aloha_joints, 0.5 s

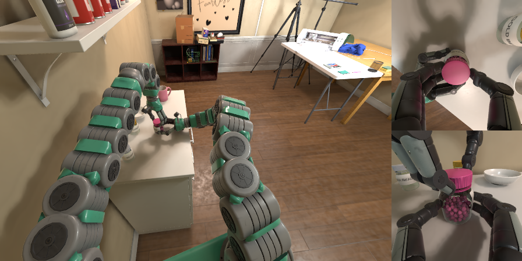R joints -5 23 18 17 64 28 -48, 763 -75 33, 25 95 -17, 97 -25 0, 52, tips 0 -35 145, 12 34 146, -12 34 146. L joints -8 24 -8 1 5 35 -117, 767 -68 84, 0 0 -100, 80 60 0, 41, tips 0 29 145, 12 -29 146, -12 -28 146. Camera 28 -28 677, 68 -25 -68, -34 -94 0
[-0.145, 0.423, -0.148, 0.012, 0.090, 0.602, -2.043, 0.32, 0.000, 0.029, 0.145, 0.012, -0.029, 0.146, -0.012, -0.028, 0.146, -0.081, 0.403, 0.315, 0.290, 1.121, 0.486, -0.832, 0.41, 0.000, -0.035, 0.145, 0.012, 0.034, 0.146, -0.012, 0.034, 0.146]

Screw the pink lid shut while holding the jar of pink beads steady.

[-0.141, 0.424, -0.150, 0.010, 0.093, 0.605, -2.342, 0.21, 0.000, -0.004, 0.129, 0.012, -0.002, 0.137, -0.012, -0.002, 0.137, -0.079, 0.405, 0.313, 0.288, 1.120, 0.488, -0.824, 0.29, 0.000, 0.001, 0.131, 0.012, 0.005, 0.138, -0.012, 0.006, 0.138]
